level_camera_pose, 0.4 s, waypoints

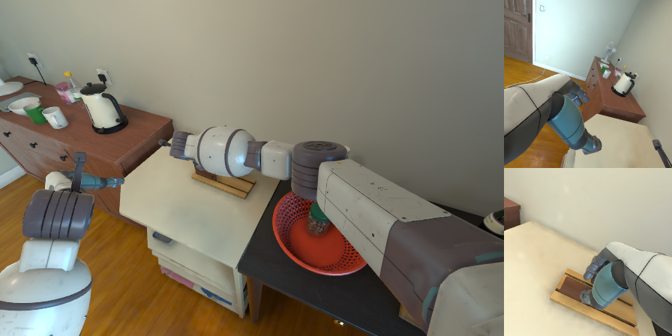R -205 676 730, -7 99 13, 45 -8 89, 26, tips 21 35 153, 30 81 154, 6 81 154. L -420 458 431, 11 63 77, 99 0 -14, 91, tips 21 -2 153, 30 -113 155, 5 -113 154. Base. Head -14 44. Camera 1529, 0 69 72, 100 0 0
R449669432493599513545492589026t500500500i500500500m500500500 L395614358511563577599500486091t500500500i500500500m500500500 B500500500 E500500

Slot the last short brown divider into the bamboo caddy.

R449676432492599513545492589026 L395614358511563577599500486090
